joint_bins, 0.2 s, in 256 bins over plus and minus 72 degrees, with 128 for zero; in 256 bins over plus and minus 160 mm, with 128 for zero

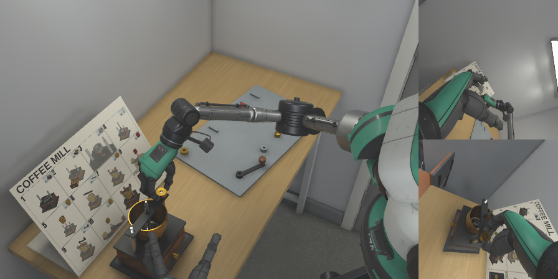R joints 60 48 -37 90 74 -77 -15, 581 -231 192, -1 0 -100, 74 67 -1, 20, tips 14 29 124, 24 65 125, 6 63 125, -10 40 60, -21 39 54. L joints 27 23 -5 121 79 -51 71, 499 56 396, -4 -98 17, -99 7 12, 96, tips 15 12 123, 21 -106 124, 4 -106 125, -13 -107 122, -28 -104 102. Torso joints 249. Base. Camera 448 534 1096, 1 -73 -69, -100 -1 0

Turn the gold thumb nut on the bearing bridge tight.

127 129 124 141 100 124 180 15 128 124 129 128 131 129 128 131 129 128 128 127 128 128 127 128 128 128 128 128 128 128 255 128 128 128 128 128 128 128 128 128 128 128 128 128 128 128 128 128 128 128
